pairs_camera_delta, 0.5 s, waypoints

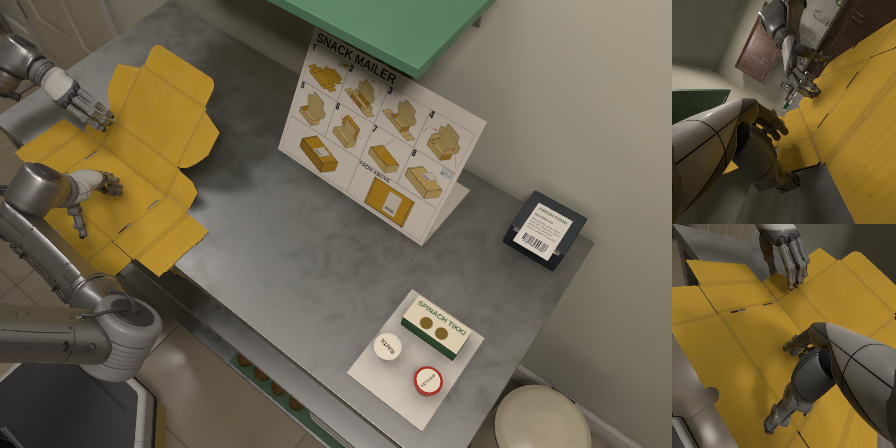R -530 -30 1195, -6 59 80, 25 -77 59, 104, tips 9 -10 133, 25 111 135, 7 112 135, -11 113 131. L -570 -248 1314, 63 49 60, -52 -31 79, 63, tips 12 -11 134, 25 -91 135, 6 -91 135, -11 -91 131. Base. Camera 1872, 0 -53 -85

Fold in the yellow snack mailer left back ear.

R: position x=+0 y=+5 z=+7 rotation rx=-1.9 ry=-1.0 rz=+0.1 thumb thumb_x=+0 thumb_y=+0 thumb_z=+0 index index_x=+0 index_y=+1 index_z=+0 middle middle_x=+2 middle_y=+9 middle_z=+0 ring ring_x=+0 ring_y=+0 ring_z=+0 | L: position x=-5 y=+22 z=-59 rotation rx=+0.0 ry=+0.0 rz=-0.1 grip=-1 thumb thumb_x=+0 thumb_y=+0 thumb_z=+0 index index_x=+1 index_y=+0 index_z=+0 middle middle_x=+0 middle_y=+0 middle_z=+0 ring ring_x=+0 ring_y=-1 ring_z=+0 | base forward=+0 left=+0 turn_left=+0.0
